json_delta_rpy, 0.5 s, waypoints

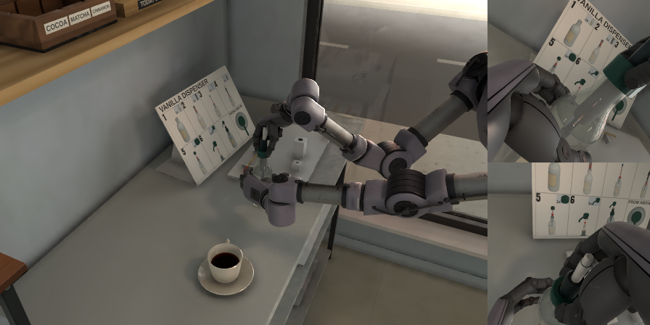R 648 -201 987, 22 30 -93, 51 -84 -15, 29, tips 10 24 124, 22 66 125, 5 69 125, -12 43 55, -28 40 51. L 647 -202 895, -28 -92 -26, -96 29 0, 57, tips 15 -10 124, 24 -82 125, 5 -83 126, -14 -84 122, -35 -78 109. Base. Camera 694 895 1694, 1 -82 -57, -100 -1 0

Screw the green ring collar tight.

{"right": {"position": {"x": -0.8, "y": -0.7, "z": -1.2}, "rotation": {"roll": -0.6, "pitch": 0.4, "yaw": -11.4}, "grip": 0.14, "thumb": {"thumb_x": 13.6, "thumb_y": 38.9, "thumb_z": -16.2}, "index": {"index_x": -1.9, "index_y": -19.1, "index_z": -6.9}, "middle": {"middle_x": 0.0, "middle_y": -20.5, "middle_z": -8.8}, "ring": {"ring_x": 0.2, "ring_y": 0.1, "ring_z": 0.0}, "little": {"little_x": 0.2, "little_y": 0.1, "little_z": 0.0}}, "left": {"position": {"x": 0.7, "y": 0.8, "z": -0.5}, "rotation": {"roll": -0.1, "pitch": 0.1, "yaw": 0.3}, "grip": 0.44, "thumb": {"thumb_x": 2.7, "thumb_y": -31.1, "thumb_z": -5.7}, "index": {"index_x": -1.9, "index_y": 17.4, "index_z": -2.0}, "middle": {"middle_x": 0.0, "middle_y": 11.5, "middle_z": -2.3}, "ring": {"ring_x": -0.1, "ring_y": 4.1, "ring_z": 0.1}, "little": {"little_x": -0.1, "little_y": 1.3, "little_z": -0.1}}, "base": {"forward": 0.5, "left": 0.4, "turn_left": 0.0}}
